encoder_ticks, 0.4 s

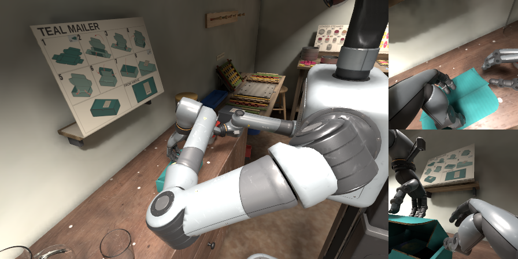R joints -14 31 -3 116 106 -28 -41, 522 -164 102, 42 76 -50, 73 4 68, 37, tips 17 20 123, 26 73 125, 6 74 125, -15 75 121. L joints 52 35 -60 116 46 -91 93, 490 -39 132, -30 -23 -92, -94 -11 34, 59, tips 17 -9 123, 27 -85 125, 6 -85 125, -16 -86 121. Torso joints 662. Base. Camera 155 559 626, 39 -78 -49, -90 -43 -4
1888,2395,2012,3372,3253,1725,1576,37,17,20,123,26,73,125,6,74,125,-15,75,121,2637,2443,1365,3369,2573,1010,3101,59,17,-9,123,27,-85,125,6,-85,125,-16,-86,121,662,0,0,2048

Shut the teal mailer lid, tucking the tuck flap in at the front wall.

1888,2398,2014,3372,3252,1725,1577,37,17,21,124,26,73,125,6,73,125,-15,74,121,2637,2443,1366,3368,2574,1011,3101,60,17,-8,123,27,-85,125,6,-86,125,-16,-85,120,662,0,0,2048
